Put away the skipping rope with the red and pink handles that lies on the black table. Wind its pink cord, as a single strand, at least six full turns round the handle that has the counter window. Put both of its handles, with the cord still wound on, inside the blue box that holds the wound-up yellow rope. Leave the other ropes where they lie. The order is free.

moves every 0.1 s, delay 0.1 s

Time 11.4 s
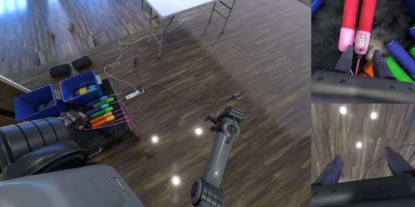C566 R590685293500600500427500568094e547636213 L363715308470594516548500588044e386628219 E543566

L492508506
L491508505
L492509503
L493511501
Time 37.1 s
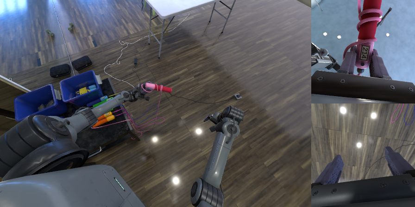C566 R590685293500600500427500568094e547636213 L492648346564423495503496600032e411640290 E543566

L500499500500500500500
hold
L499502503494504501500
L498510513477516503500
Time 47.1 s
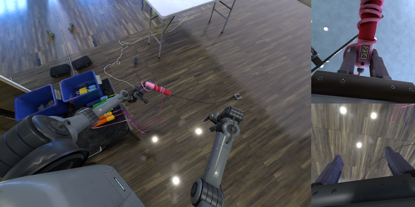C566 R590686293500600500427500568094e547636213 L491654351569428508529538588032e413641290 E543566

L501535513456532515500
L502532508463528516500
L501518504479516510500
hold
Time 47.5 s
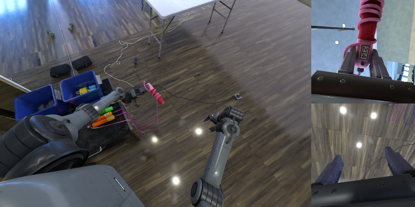C566 R590686293500600500427500568094e547636213 L491667355585449512542580542032e413638296 E543566

hold
hold
hold
hold
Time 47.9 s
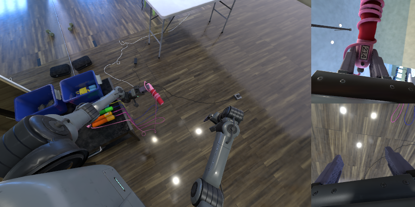C566 R590686293500600500427500568094e547636213 L491667355585449512542581542032e413638296 E543566

hold
L503516498488514515500
L506533495478528532500
L504537494481530543500
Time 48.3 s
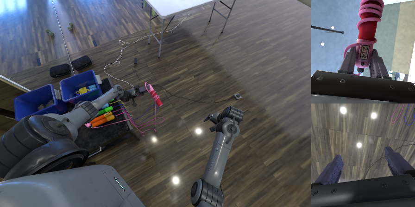C566 R590686292500600500427500568094e547636213 L493674354596471500529594520032e411633302 E543566

L503537491489528548500e491469535
L501538486501527550500e493467533
L499538485513527549500
L497536486524528543500
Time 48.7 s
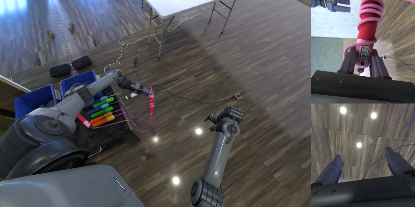C566 R590685293500600500427500568094e547636213 L494690348584541463465591521032e410620316 E543566

L498533486531531536500
L499527486535535528500
L500519488536539521500
L500511491535543515500
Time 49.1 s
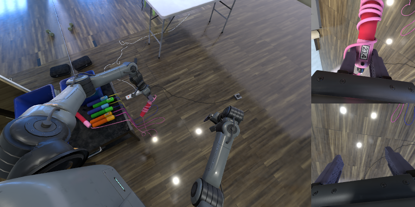C566 R590685293500600500427500568094e547636213 L493702343535588468461545580032e415614323 E543566

L500504493533545511500
L499498496530548507500
L498493498528549503500
L497491502526550500500
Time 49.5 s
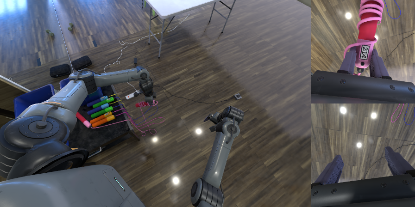C566 R590685293500600500427500568094e547636213 L493702341513599494517504598032e417611325 E543566

L496491505525550498500
L497489508524549495500
L498488510523549493500
L500486513523547491500
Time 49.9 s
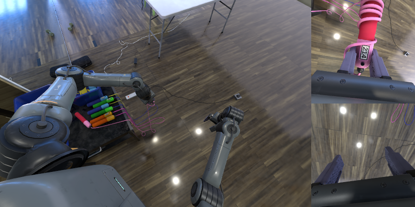C566 R590685293500600500427500568094e547636213 L491697344526594521582467546032e403603325 E543566

L503485514523545488500e468469498
L507483515524544482500
L511479517525543475500
L513475511524538468500
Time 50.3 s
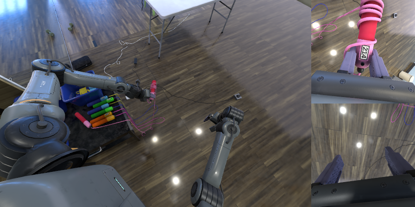C566 R590685293500600500427500568094e547636213 L494690350563574522577442472032e391593323 E543566

L516469505520532462500
L518463496512528458500
L518456486501527456500
L517450478491527457500
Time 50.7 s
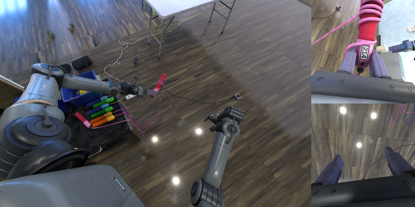C566 R590685293500600500427500568094e547636213 L502674348598521495514422439032e392600321 E543566

L514445471480529460500
L509445468470531465500
L500453471461531473500
L491464479455531482500
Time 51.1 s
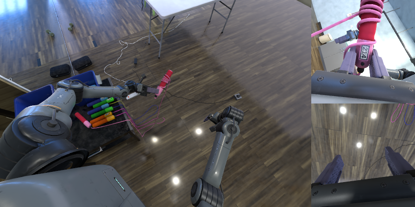C566 R590685293500600500427500568094e547636213 L506652336583461460452414483032e404622312 E543566

L482476492452531491500
L478485503451531498500
L477494512451530504500
L478502518452530508500
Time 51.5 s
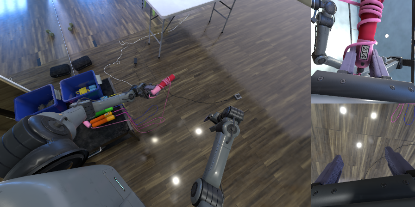C566 R590685293500600500427500568094e547636213 L498644336564430469460435564032e409636297 E543566

L482507522452530509500
L488509524452530508500
L493511525452530505500
L495516524452530504500
